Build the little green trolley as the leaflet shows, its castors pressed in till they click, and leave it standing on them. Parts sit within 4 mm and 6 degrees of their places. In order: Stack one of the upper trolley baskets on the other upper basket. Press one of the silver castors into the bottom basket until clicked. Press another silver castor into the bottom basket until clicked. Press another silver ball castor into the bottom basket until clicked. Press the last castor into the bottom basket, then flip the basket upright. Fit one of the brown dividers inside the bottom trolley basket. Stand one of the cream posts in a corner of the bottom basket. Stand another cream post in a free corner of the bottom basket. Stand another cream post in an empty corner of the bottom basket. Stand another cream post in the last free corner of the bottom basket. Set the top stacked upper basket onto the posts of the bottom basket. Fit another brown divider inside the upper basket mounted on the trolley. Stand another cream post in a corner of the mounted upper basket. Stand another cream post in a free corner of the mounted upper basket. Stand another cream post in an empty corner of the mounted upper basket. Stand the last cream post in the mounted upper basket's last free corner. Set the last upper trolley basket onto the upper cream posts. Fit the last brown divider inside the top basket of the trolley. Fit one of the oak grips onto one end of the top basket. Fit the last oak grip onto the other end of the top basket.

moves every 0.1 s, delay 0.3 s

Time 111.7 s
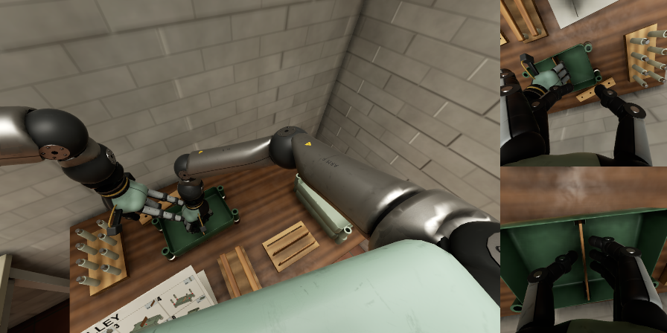C552 R453682321492599492416489447023t500479645i523519646m500519646r477520646e526581326 L424631304500600499401500490028t500525644i523401633m500479645r477400631e375526261

R540481497502500497500e530484513 L458527509500502501500i500497498e488526489
R547490497502500497500e531482512 L458527509500502501500e491526491
R549495497503500497500e533487510 L457528509500502501500e492523493
R546498497503500497500e531494506 L458526509501502500500e495522495
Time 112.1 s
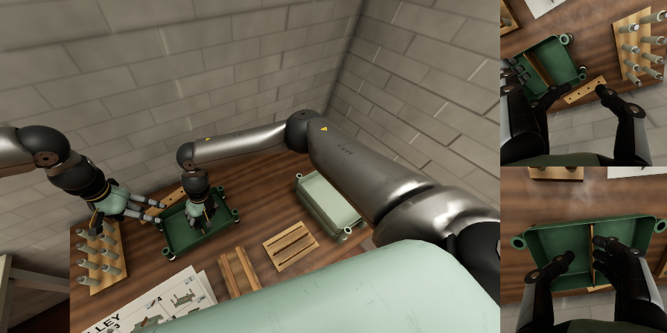C552 R464670320495600494416492447027t500477645i523522647m500522647r477521646e537573332 L405644308501600500400501493037t500528645i523400631m500473647r477397629e368537255

R543499497502500497500e527491505 L457527509501502500500e496521498
R534499497501500498500e519485504 L457527509501502501500
R524499498501500498500e511490502 L458526509501502501500
R514499499e506496501 L458526509
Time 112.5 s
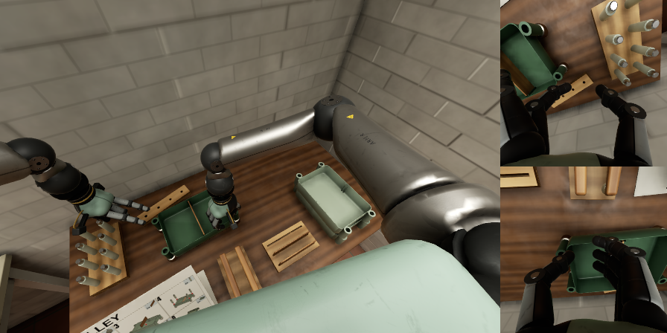C552 R484669319499600499415498447027t500477645i523522647m500522647r477521646e551568336 L385656313501600500400501496038t500528645i523398629m500473647r477397629e365546251

L461524508500502501500e505522511
R501500499 L468520506500502501500e505522510
L478513504e505513508
L489506502
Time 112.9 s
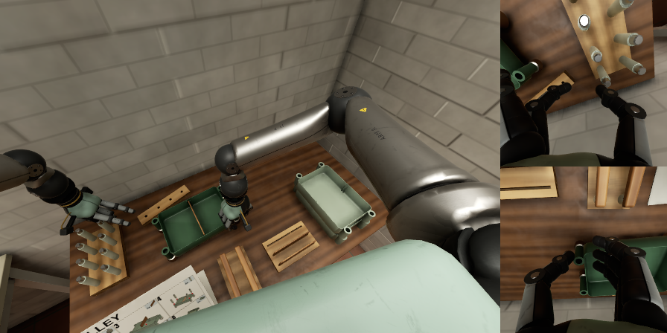C552 R491669319500600500415500447027t500477645i523522647m500522647r477521646e554565336 L366668316500600499400500499038t500528645i523398629m500473647r477397629e367554255

hold
hold
hold
hold
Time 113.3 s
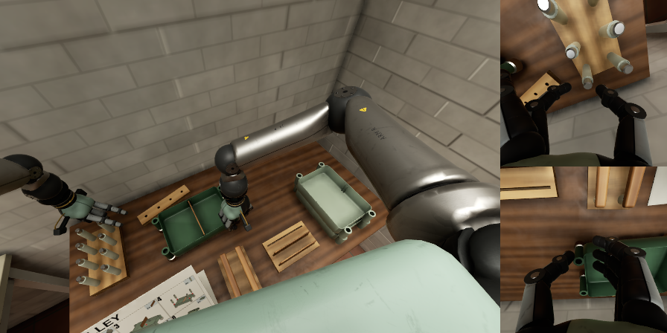C552 R491669319500600500415500447027t500477645i523522647m500522647r477521646e554565336 L360672318500600500400500500038t500528645i523398629m500473647r477397629e368557256

hold
L501499500
hold
hold
hold
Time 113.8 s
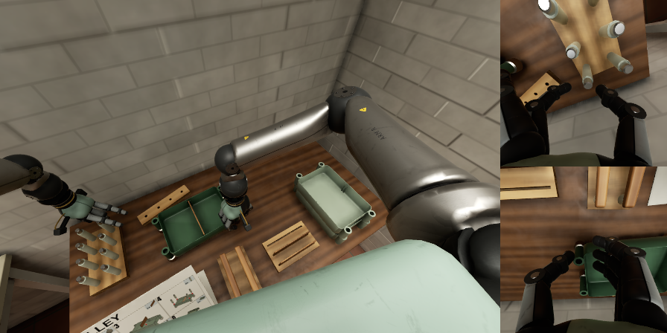C552 R491669319500600500415500447027t500477645i523522647m500522647r477521646e554565336 L360672318500600500400500499038t500528645i523398629m500473647r477397629e368557256

L499507501500501500500
L497516502t500496499i500501501m500506499r500501501
L497523502t500498500i500499500m500501500r500500501
L497525502500501500500t500497499i500500501m500503499
L499522500t500493498i500503502m500510497r500503503
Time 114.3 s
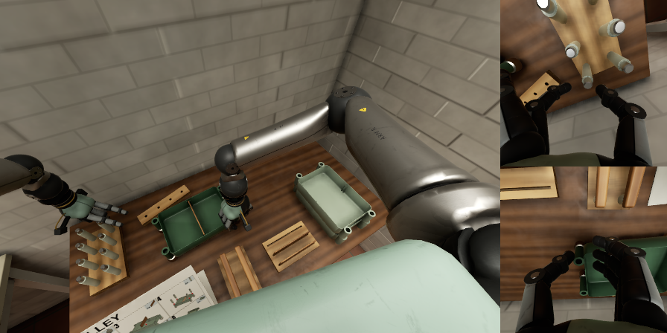C552 R491669319500600500415500447027t500477645i523522647m500522647r477521646e554565336 L359676319500600500400500500036t500528645i523398629m500474646r477397629e369559258

L501516499t500499500i500501500m500502500r500501500
L502507499t500495499i500502502m500507498r500501501
L501501499t500503501i500498498m500495502r500497497
hold
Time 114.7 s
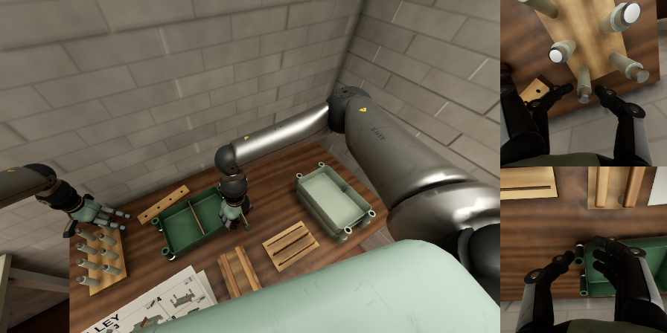C552 R491669319500600500415500447027t500477645i523522647m500522647r477521646e554565336 L359686319501600499400501501024t500523644i523400631m500481645r477400631e372566262

Lt500503501
Lt500500501m500501501r500498498
L501499499t500496500m500505500
Li500499500
